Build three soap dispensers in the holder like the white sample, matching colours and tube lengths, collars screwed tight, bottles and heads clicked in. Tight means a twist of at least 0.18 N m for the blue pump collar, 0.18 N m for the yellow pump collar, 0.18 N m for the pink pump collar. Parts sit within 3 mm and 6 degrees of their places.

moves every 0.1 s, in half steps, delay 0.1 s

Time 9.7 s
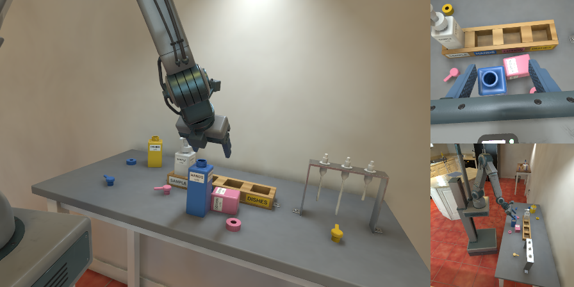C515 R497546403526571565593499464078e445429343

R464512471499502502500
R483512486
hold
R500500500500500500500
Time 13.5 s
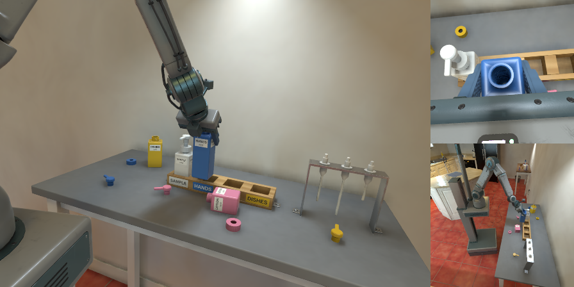C515 R498547437525571566594500465053e446436360

R518506548
R516508544
R512510536
R509514528
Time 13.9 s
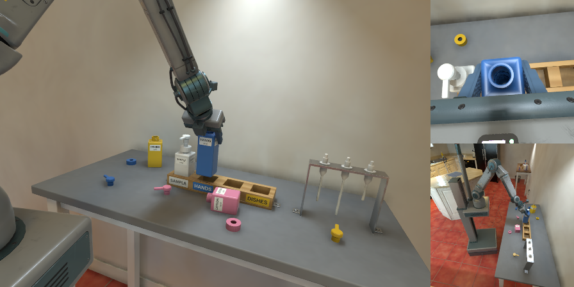C515 R501548447524571566594500465053e450440365

R506518515
R503518505
R500518500
R500520500
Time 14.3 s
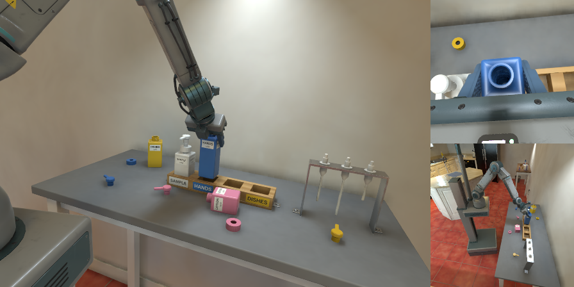C515 R502552450524571566594500465053e450443368

R501524498
R500530500
R500532500
R500532500
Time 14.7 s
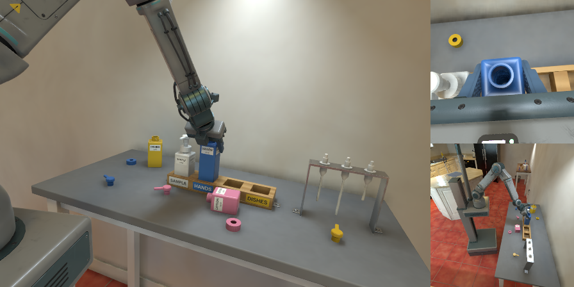C515 R502558450524571566594500465053e450447373

R500526497
R500520497
R500524500
R500530500
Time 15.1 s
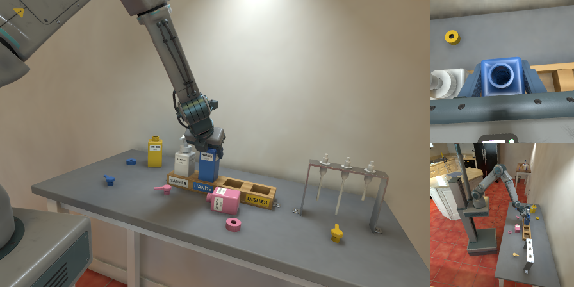C515 R502561450525571566594500466053e450449376

R500532500
hold
R501522498
R501514498
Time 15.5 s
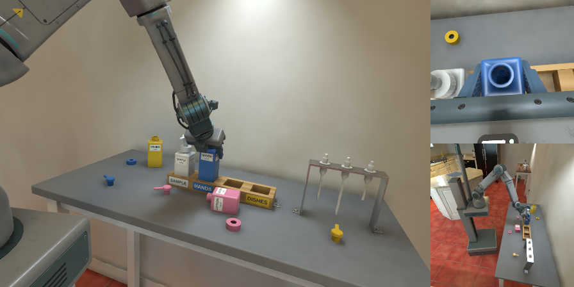C515 R502561450525570567594500466053e450449376

R501510498
R500508500
hold
R500506500
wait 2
R500504500496500502519
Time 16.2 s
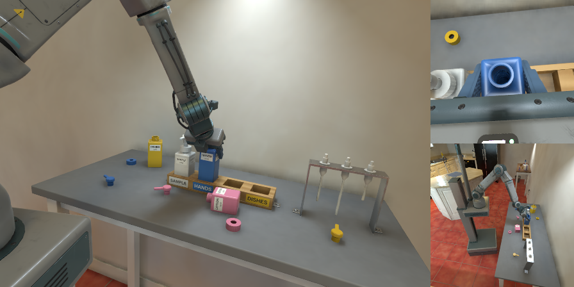C515 R502561450525570567594500466053e450449376

R500496500
R500472500e510480472
R500442497e508464452
R500416497e511452432
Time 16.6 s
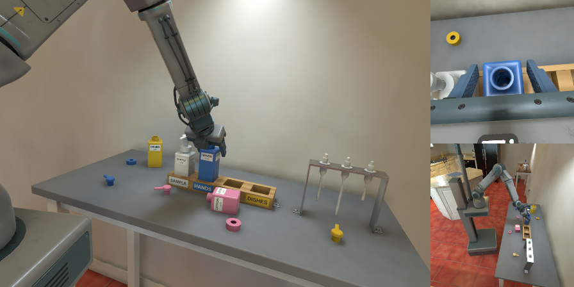C515 R502555450524572565594500465072e451445370

R497408500499498502500
R497438495496494502500e538472428
R500476490493490502500e538492453
R499500492490488502500e523500480
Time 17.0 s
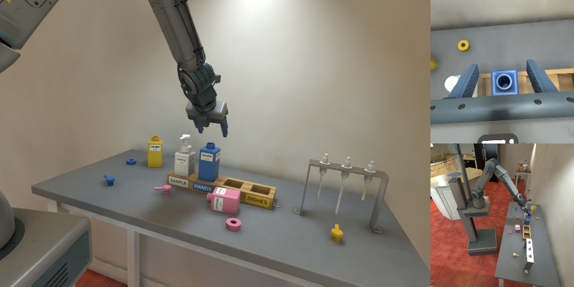C515 R502542449521574564595500469072e457438356

R499506489490488502500e503500500
R498508486489488504500e486500512
R498506486489486504500
R498508483485482503500
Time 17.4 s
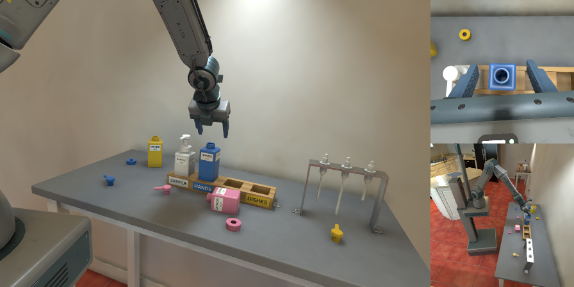C515 R502543446514579560598500478072e456439357

R496516473473470504500
R495524465463456504500
R497528459456452500500
R500528456454450496500
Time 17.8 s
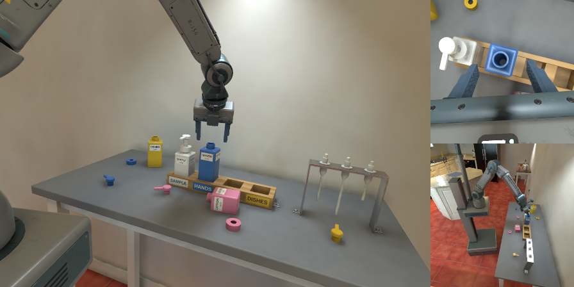C515 R501548439498592540600499507072e453442364

R501528457455448492500
R505528455454446486500
R506530454454444481500
R506528454455442476500
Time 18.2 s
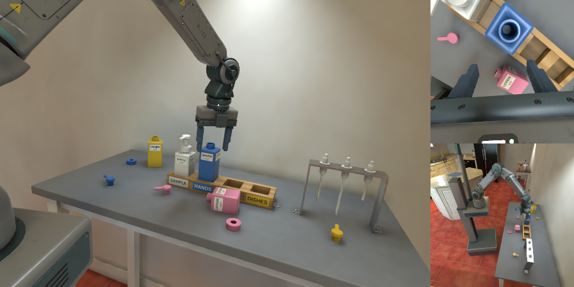C515 R502554429499600505589499546072e451448374

R510526456457444473500
R514526460463446470500
R513526464468446466500
R511524470472448465500
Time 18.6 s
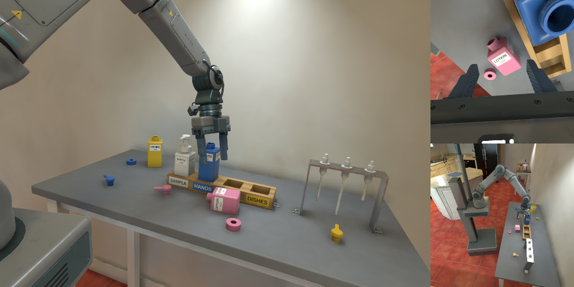C515 R505560421524595481563500578072e441451381

R513524474478452464500
R512524479482454465500
R510522485485460467500
R506522489490468474500
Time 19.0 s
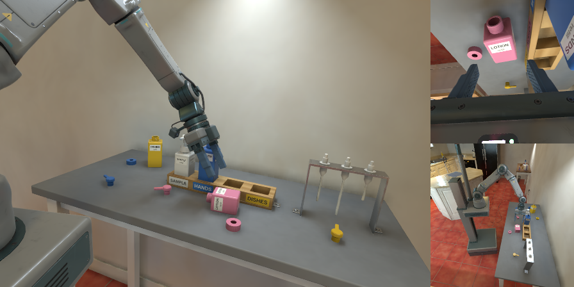C515 R507565416554582481533500594072e426456388

R505528491495482483500
R503528493499492492500
R501518496
hold
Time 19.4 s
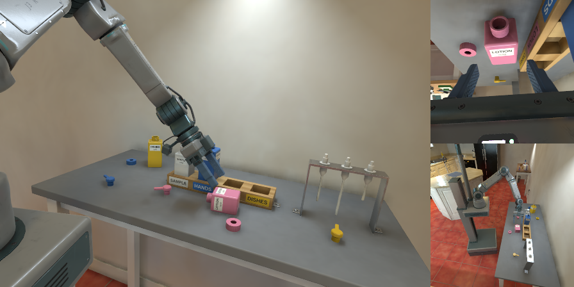C515 R508570415563577485524500597072e419461392

hold
hold
R507520501
R513542500500498500500
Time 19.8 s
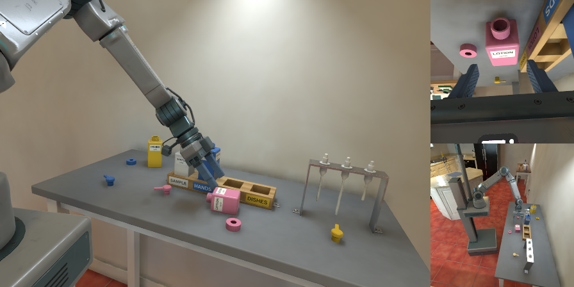C515 R508571415562577485524499597072e420463393

R515552497
R513548497
R511542499
R508538499500498500500
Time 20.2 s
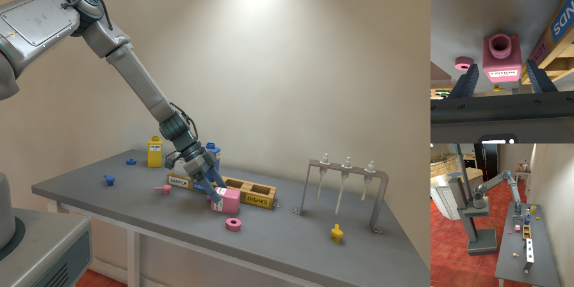C515 R511582414563577485523500597072e422471398

R504532498
R501524498
R500514500
hold
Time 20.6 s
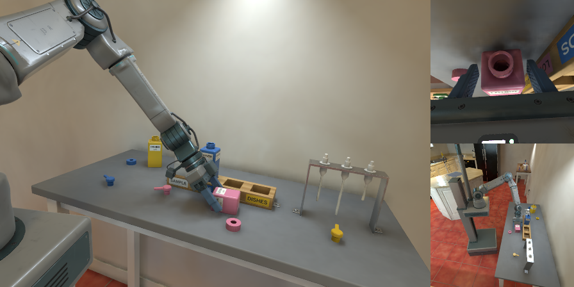C515 R512587414563576486523500597072e422476401

hold
hold
R500500500500500500472
hold
hold
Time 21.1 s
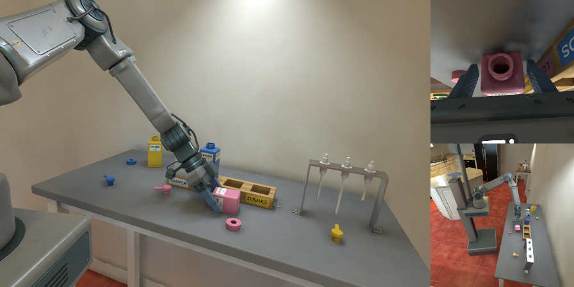C515 R512587414563577486522500597053e422476401

hold
R500482500e508480491
R502452501
R502422501
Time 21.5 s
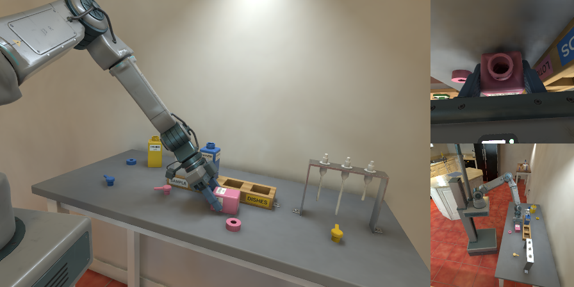C515 R512585414563577486522500597053e423471399

R502400501
R499410502502508510500
R497444500507522529500
R497474503515532543500
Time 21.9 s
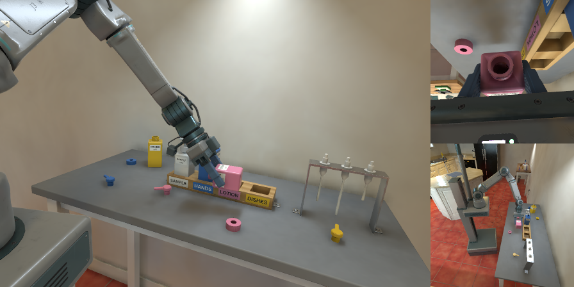C515 R511566415558580485527499596053e430455387

R493488505519536549500
R488492508524536553500
R488492511530538552500
R493492515534540550500
